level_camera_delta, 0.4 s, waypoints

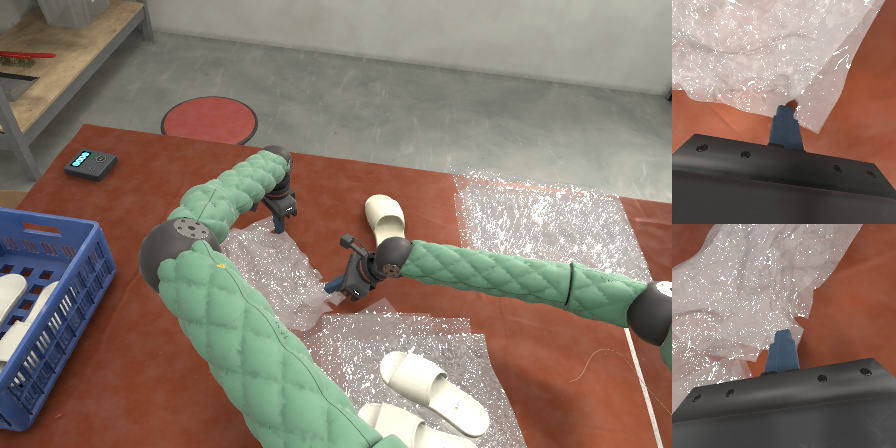R 52 987 738, -62 77 16, 25 0 97, 0. L -84 991 928, 5 100 -6, -59 8 81, 0. Camera 1004, 5 72 69, 100 -7 0

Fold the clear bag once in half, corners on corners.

R501503499500500500500 L495506508500497500500
